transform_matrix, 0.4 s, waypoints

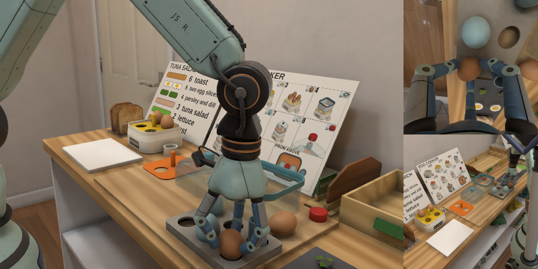R 307 -341 58, -3 3 -100, 93 -38 -4, 40, tips 0 -32 145, 24 13 146, -22 12 146. Base. Camera -43 -716 395, 58 76 -30, 80 -60 0
matrix: 0.377 0.926 -0.031 0.307 0.926 -0.376 0.030 -0.341 0.016 -0.040 -0.999 0.058; gripper: 0.040; thumb: 0.000 -0.032 0.145; index: 0.024 0.013 0.146; middle: -0.022 0.012 0.146
base: 0.000 0.000 0.000

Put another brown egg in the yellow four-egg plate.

matrix: 0.364 0.897 -0.251 0.310 0.915 -0.395 -0.082 -0.340 -0.172 -0.200 -0.964 0.056; gripper: 0.025; thumb: 0.000 -0.028 0.144; index: 0.014 0.009 0.142; middle: -0.013 0.007 0.143
base: -0.001 0.000 0.000
